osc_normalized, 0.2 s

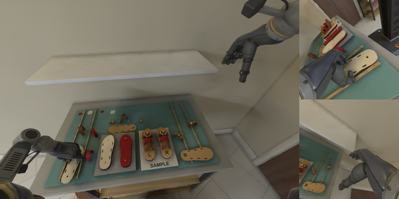R 483 -256 481, 0 0 -100, 100 0 0, 96, tips 15 -12 123, 21 106 124, 4 106 125, -13 107 122, -28 104 102. L 326 409 14, 0 0 -100, -9 100 0, 14, tips 17 -26 106, 17 -67 107, 6 -44 74, -10 -40 66, -21 -39 59. Base. Camera 116 4 669, 73 4 -68, 5 -100 0

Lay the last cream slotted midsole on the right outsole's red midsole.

[0.000, 0.000, 0.000, 0.000, 0.000, 0.000, -1.00, 0.000, 0.000, 0.000, 0.000, 0.000, 0.000, 0.000, 0.000, 0.000, 0.000, 0.000, 0.000, 0.000, 0.000, 0.000, -0.085, -0.010, 0.000, 0.006, -0.002, 0.014, 0.68, 0.000, 0.000, 0.000, 0.000, 0.000, 0.000, 0.000, 0.000, 0.000, 0.000, 0.000, 0.000, 0.000, 0.000, 0.000, 0.000, 0.000, 0.000]
